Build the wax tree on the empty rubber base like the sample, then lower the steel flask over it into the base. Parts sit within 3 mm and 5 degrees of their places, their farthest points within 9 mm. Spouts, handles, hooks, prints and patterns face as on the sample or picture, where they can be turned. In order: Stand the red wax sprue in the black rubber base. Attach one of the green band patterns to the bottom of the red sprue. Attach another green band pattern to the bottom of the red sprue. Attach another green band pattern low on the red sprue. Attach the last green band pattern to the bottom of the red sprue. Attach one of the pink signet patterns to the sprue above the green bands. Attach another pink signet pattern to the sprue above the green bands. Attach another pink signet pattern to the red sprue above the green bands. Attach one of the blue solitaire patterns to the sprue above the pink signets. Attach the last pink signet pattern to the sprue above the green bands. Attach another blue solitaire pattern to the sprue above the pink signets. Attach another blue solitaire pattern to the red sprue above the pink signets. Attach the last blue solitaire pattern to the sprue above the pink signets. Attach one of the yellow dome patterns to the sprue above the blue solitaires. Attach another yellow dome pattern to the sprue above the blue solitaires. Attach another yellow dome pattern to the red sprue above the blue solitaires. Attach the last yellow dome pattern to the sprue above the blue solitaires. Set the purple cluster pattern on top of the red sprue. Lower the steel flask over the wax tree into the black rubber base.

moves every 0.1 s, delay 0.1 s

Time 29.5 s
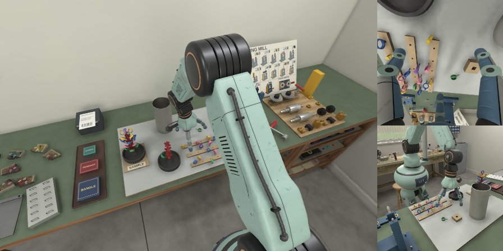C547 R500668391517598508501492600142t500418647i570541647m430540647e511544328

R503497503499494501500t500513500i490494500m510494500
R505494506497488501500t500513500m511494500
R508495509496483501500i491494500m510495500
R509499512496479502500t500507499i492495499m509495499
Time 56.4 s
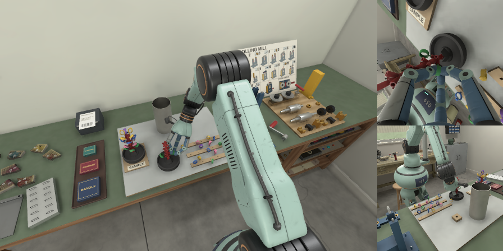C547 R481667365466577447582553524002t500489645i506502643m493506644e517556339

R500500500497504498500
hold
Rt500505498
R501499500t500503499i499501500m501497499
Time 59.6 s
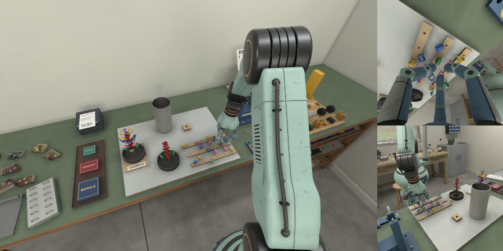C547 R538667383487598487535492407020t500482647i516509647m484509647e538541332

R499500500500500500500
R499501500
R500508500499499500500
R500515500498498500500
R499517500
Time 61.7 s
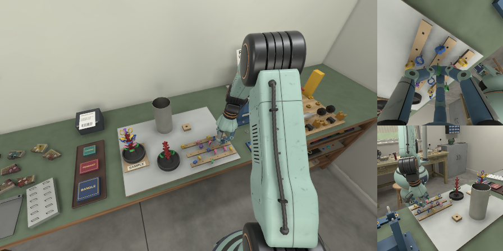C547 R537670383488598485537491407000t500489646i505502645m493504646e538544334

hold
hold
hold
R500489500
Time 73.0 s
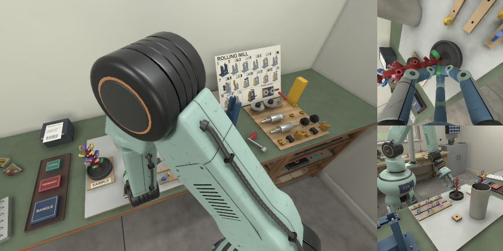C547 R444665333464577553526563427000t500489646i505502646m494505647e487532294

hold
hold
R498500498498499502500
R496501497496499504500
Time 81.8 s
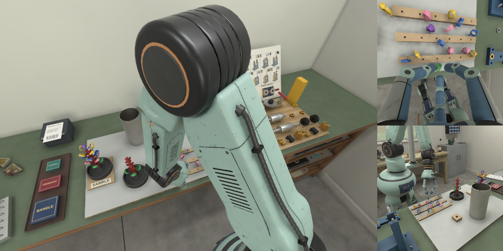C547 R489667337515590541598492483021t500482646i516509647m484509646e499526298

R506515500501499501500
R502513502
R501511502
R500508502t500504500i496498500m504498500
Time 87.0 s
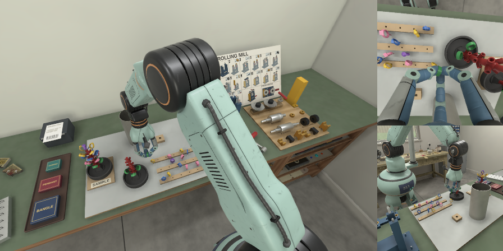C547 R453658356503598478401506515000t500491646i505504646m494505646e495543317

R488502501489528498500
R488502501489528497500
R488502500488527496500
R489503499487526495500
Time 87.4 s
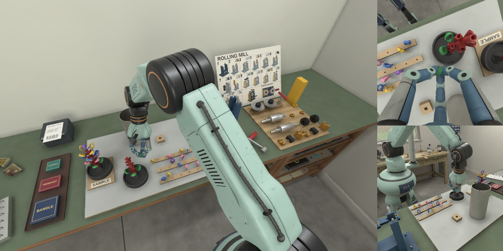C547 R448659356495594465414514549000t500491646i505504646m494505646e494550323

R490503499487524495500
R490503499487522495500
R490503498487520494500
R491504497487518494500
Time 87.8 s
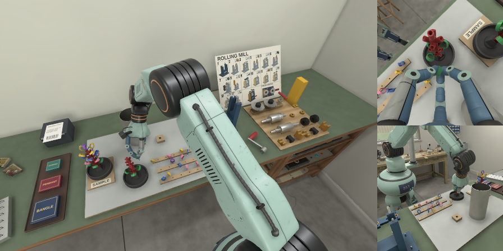C547 R442660355485585450443534575000t500491646i505504646m494505646e493557328

R492504497488516495500
R493505496489515495500
R495505495490513495500
R496506494491510495500
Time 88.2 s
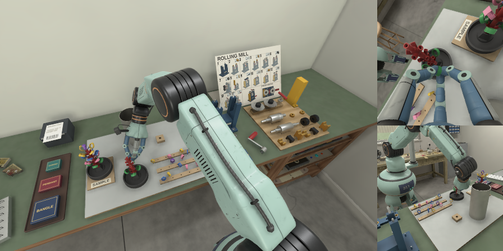C547 R439661354478577439467552578000t500491646i505504646m494505646e492564332

R497507494493508496500
R499505496
R500502498499501500500
hold
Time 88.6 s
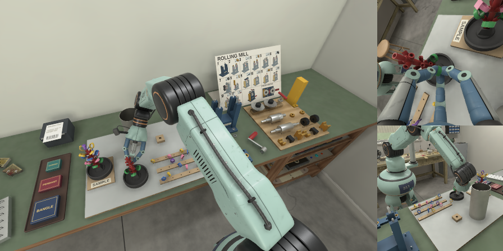C547 R437664351475572435479562576000t500491646i505504646m494505646e492568333

hold
R500503500500500497500
R501505501499500495500
R501506499499500496500
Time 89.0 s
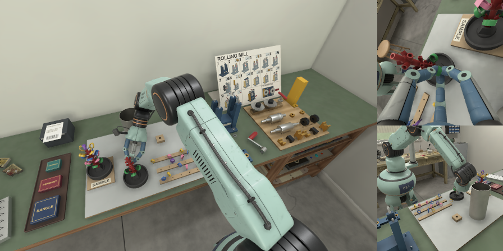C547 R437664351477572434481563576000t500491646i505504646m494505646e492568333

R501505497
R502505497
R502506498500500501500
R501507498
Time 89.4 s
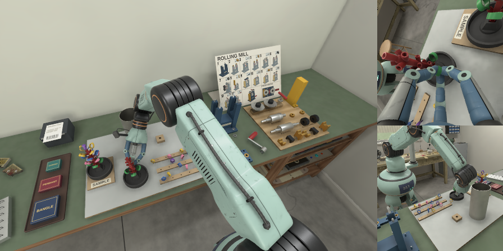C547 R438666350478572434482563575000t500491646i505504646m494505646e491570334

R502509497501500501500
hold
hold
R501504497
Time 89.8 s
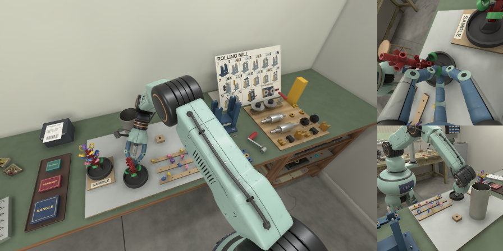C547 R438667350477572434481563575000t500490646i505504646m494504646e491570334

R501501497
hold
R500501498
R500501499
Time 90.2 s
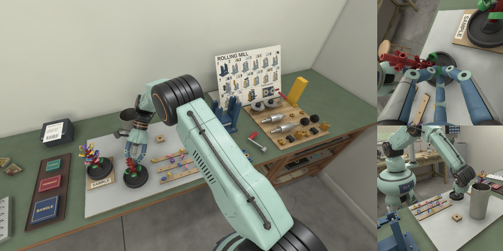C547 R438666350477572434481563575000t500491646i505504646m494504646e491569333

hold
hold
R501504499501500501500
R501506498501501502500
R501508497502501502500
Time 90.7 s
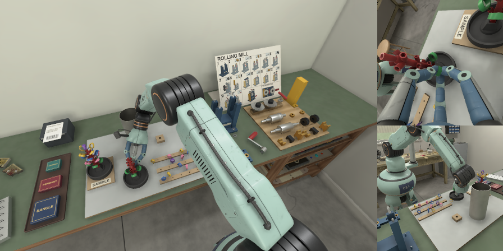C547 R438667350476572435481562576000t500490646i505504646m494504646e491569333

R502510497502501502500
hold
hold
R500505497501499500500
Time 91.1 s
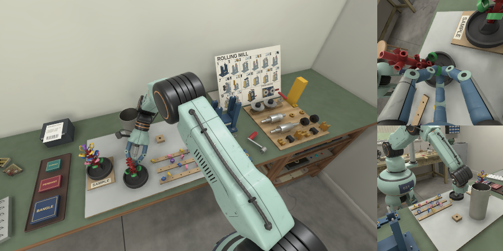C547 R438667350473572436480561577000t500490646i505504646m494504645e492567334

R500502496
R500501497
hold
hold
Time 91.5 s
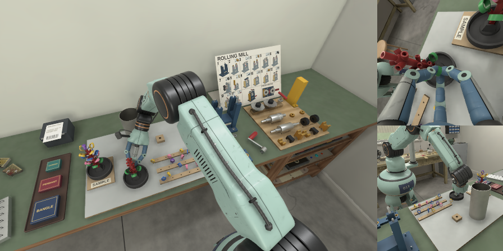C547 R439667349474572436480561577000t500491646i505504646m494504645e492567333

R500504498
R501507498501500501500
R501509498501500502500
R501511497
hold
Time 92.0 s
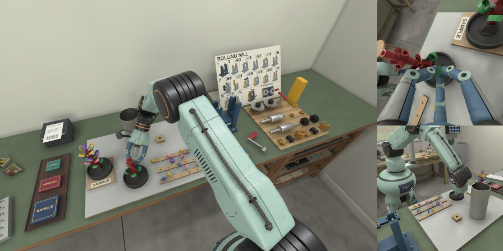C547 R438667350472572437479560577000t500490646i505504646m494504645e493566333

R501509497501500500500
R500505497
R500502497
R500501498
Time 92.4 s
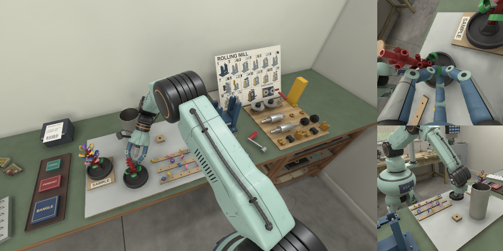C547 R439667349471572436479560577000t500490646i505504646m494504645e493566333

hold
hold
Rt500507497i492495495m508495495
Rt500503499i498498498m503498498
R500501500t500497500i505502500m496502500
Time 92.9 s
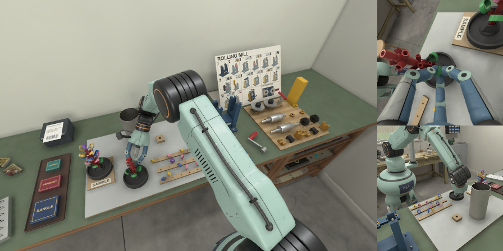C547 R439667349472572437479559578000t500490646i505504646m494504645e493566333

R499501500t500495501i507503501m494503501
R499500501t500493501i508503501m493503501
R499498501t500493501i506503501
R499496502t500492501i505503501m495502501
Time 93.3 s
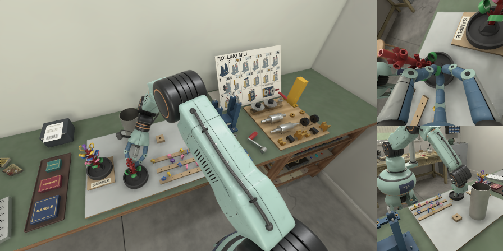C547 R439667349472572437479559578012t500485646i512507646m488507646e493566333

R499494503i503502500m497502500
R499492505t500498500
R498491506t500501500
R501491508502500498500
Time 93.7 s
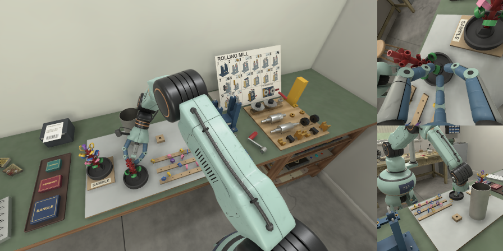C547 R438664351472572437479559578021t500480647i515509647m484509646e493565333

R507489511505501493500t500502500
R516490513510503488500
R527492513516504482500
R534495512519505478500
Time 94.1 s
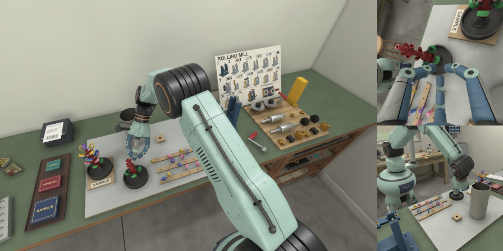C547 R443660356480582446488552584020t500482647i516509646m484509646e494561331

R536498511521506477500
R537502509523506477500
R537504508523506478500
R536507507522506479500
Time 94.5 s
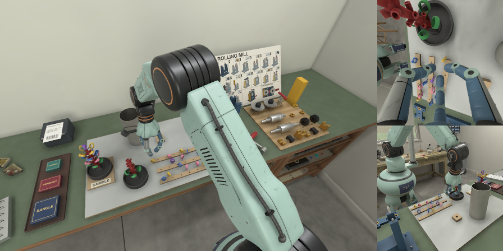C547 R460660362506597476510523597020t500482647i516509646m484509646e496547322

R533510506521506481500
R526513505518504486500
R518514504513503491500
R509512501507502495500
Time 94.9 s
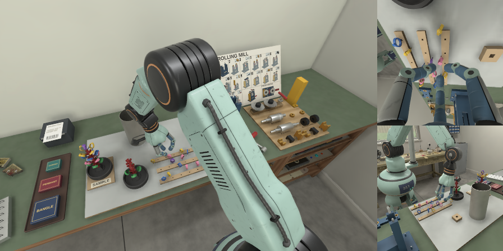C547 R473665366528596502520492598020t500482647i516509646m484509646e495542317

R503506500
hold
hold
R499507501500500499500
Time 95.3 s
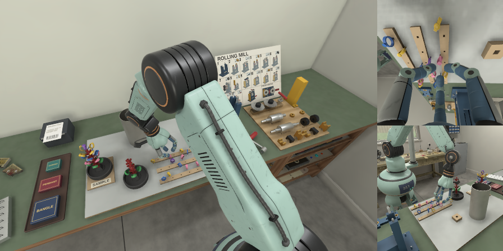C547 R475667366531595505521488597020t500482647i516509646m484509646e494543317

R498513502500501498500
R499515501
R501513500500500500500
R502511500
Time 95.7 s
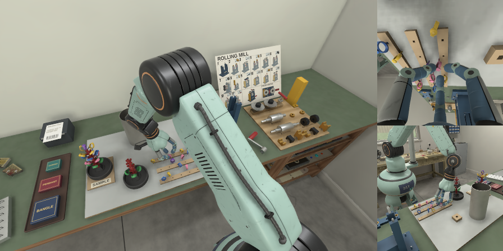C547 R474672366532594505521488597020t500482647i516509646m484509646e492547319

R502509500t500506500i496497500m504498500
R501506500
R501504500t500506500m504498500
Rt500506500i495498500m504497500
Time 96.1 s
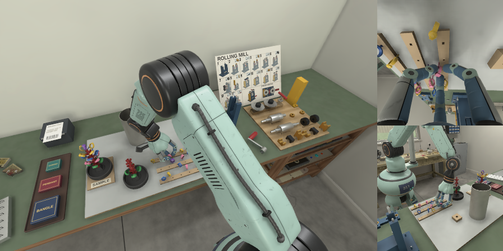C547 R475675366532595505521488597013t500487647i513507647m487508647e491549320

Rt500506500i496498500m504497500
R500500500t500506500i496498500m504497500
Rt500505500i495497500m505497500
R500497500t500503498i498498498m503498498
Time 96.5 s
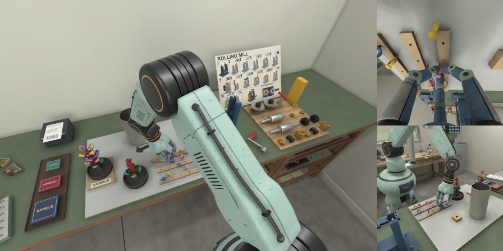C547 R475675366532595505521488597004t500492648i509506647m490506647e491549321

R500493500t500505497i494495496m506495496
R500488500t500508495i491494493m510494493
R500485500t500509495i490493493m510493493
R500484500t500509495i490493494m510493494
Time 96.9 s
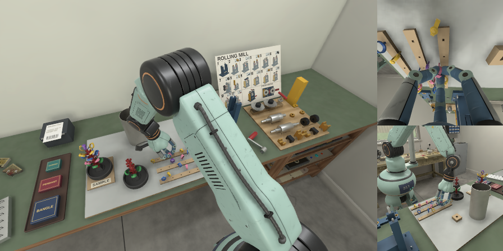C547 R475673366532595505521488597000t500493647i507505646m492505646e492547319

R500487500
R500493500
R500498500
hold
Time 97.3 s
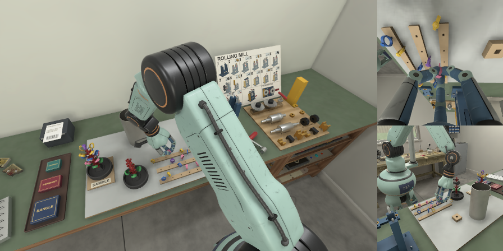C547 R475667366532595505521488597000t500494646i506505646m493505646e494544318

hold
R494492498496501501500
R487483496490502503500
R476480492482504505500
R466481488476506507500
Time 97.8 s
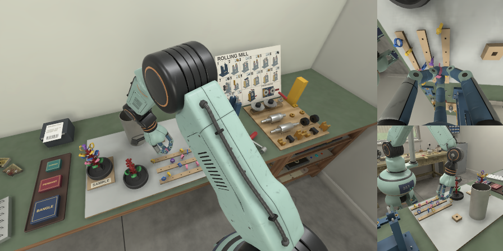C547 R471662365529595495524498597000t500494646i506505646m493505646e494544318

R460484485472507508500
R460488484471507508500
R462494483472506507500
R466499483476505506500
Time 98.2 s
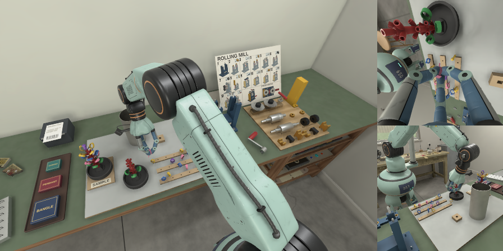C547 R454656357517588455531538587000t500494646i506505646m493505646e491555324

R475504485483504504500
R485507488490503502500
R493505493495502501500
R498502497
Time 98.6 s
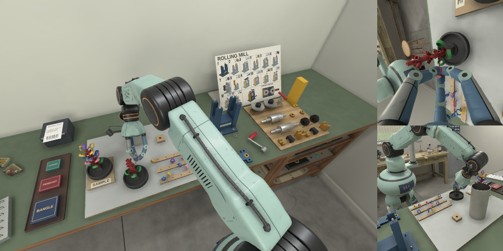C547 R445657350511577437532558575000t500494646i506505646m493505646e486568329

hold
hold
R499501499
R498502498500501501500
R497504497
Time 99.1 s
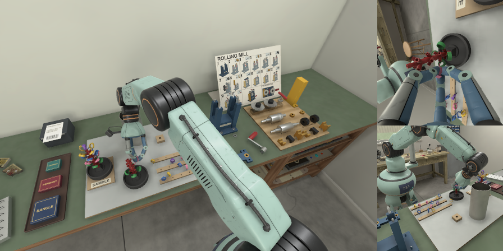C547 R444657350510576436532558575000t500494646i506505646m493505646e486569330

R498504497
R499505497
R499505498
R499507498
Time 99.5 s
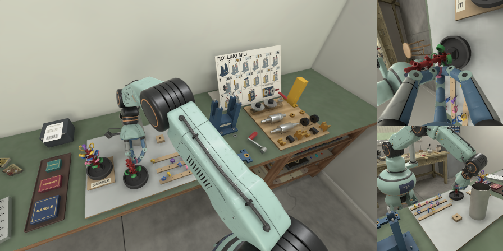C547 R443659349509576436533559574000t500494646i506505646m493505646e486569329

R499508498499500500500
R499509498
R499510498
hold
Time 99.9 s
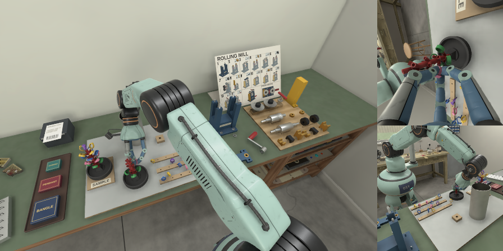C547 R443660348509575435532560573000t500493646i506504645m493505646e485571330

hold
R499503499
R499499499
hold
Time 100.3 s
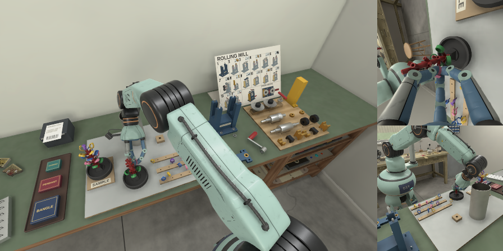C547 R443660348509575435532560573000t500493646i506504645m493505646e485571330

R500499500
hold
hold
hold
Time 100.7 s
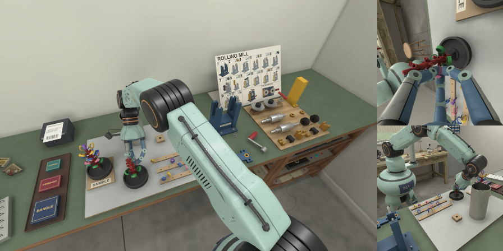C547 R443660348509576435532559574000t500494646i506504646m493505646e486570329

Rt500505497i495496496m506495496
Rt500499499i501499499m500499499
Rt500495501i504501501m496501501
Rt500494501i504501501
Ri504501501m497501501
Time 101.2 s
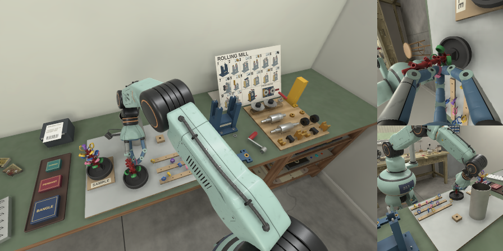C547 R443660348509576435532559574002t500491646i507505646m492505646e486570329

R500500501t500496500i505502501m496501501
R501500501t500497500i503502500m497501500
R501499501t500496500i503502500m497502500
R501498502
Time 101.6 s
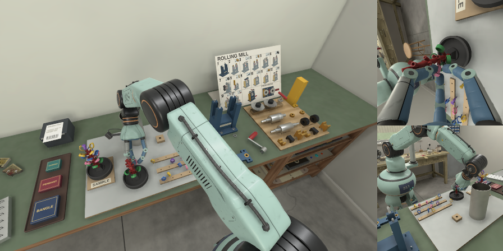C547 R443659348509576435532559574012t500486647i512507647m488507647e486570330

R501497502t500495500i503502500m496502500
R501496503m497502500
R502494504t500498500i502501500
R503492505
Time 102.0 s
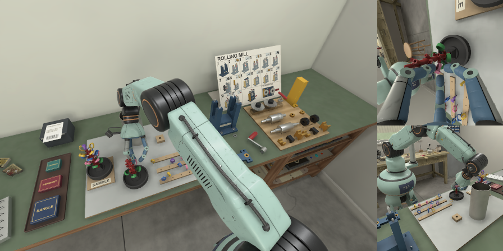C547 R444658349509576435532559574019t500482647i515509646m485508647e486570330

R504491506500499500500t500501500
R508490508501495502500
R513490508502490505500
R518492507502483509500
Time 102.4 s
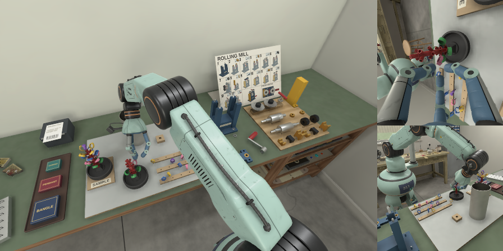C547 R447654353510577437527559576020t500482647i515509647m484509647e488568330

R523495506503477512500
R525497504503475513500
R526498503502474513500
R526500503501473513500
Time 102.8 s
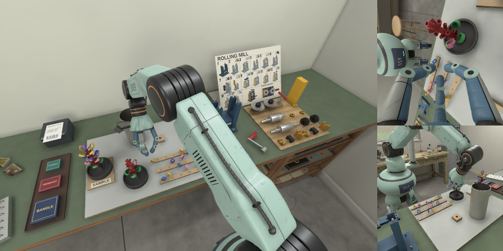C547 R455652355516581443495558581020t500482647i515509647m484509647e491560328

R524501502501473513500
R524501501500472513500
R525501501499472512500
R525503501499473512500
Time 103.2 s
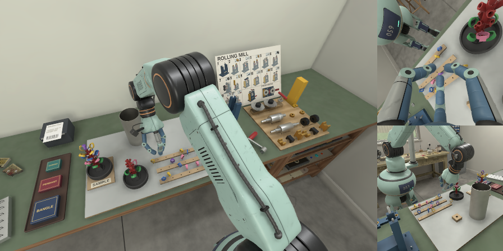C547 R468652356521585453447551568020t500482647i515509647m484509647e495552326

R524503501498472512500
R524503501497472512500
R524504501497472512500
R524505500497473512500
